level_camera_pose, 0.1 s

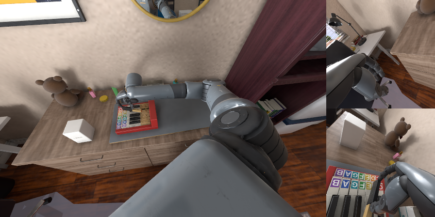R -238 527 428, 4 100 0, -94 4 34, 39, tips 16 8 124, 27 84 125, 6 45 64, -14 42 57. L -625 469 -72, -1 100 2, 89 2 -45, 23, tips 17 -27 124, 25 -67 125, 6 -67 125, -14 -68 121. Base. Head -38 52. Camera 649, -2 79 61, 100 2 0
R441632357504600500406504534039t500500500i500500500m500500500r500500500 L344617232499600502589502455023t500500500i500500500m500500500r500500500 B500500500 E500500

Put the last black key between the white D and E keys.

R444632359505600500401505514024t503525497i498476496r500499501 L344617232499600503589502455023
